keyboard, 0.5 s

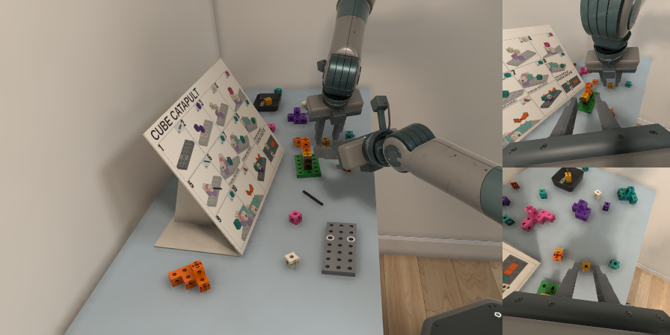R 152 553 1050, -6 86 50, 99 -1 13, 36. L 129 487 867, -42 41 81, 89 0 46, 42. Base. Camera 584, -5 51 86, 100 10 0

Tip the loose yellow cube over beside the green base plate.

R> f5 s1
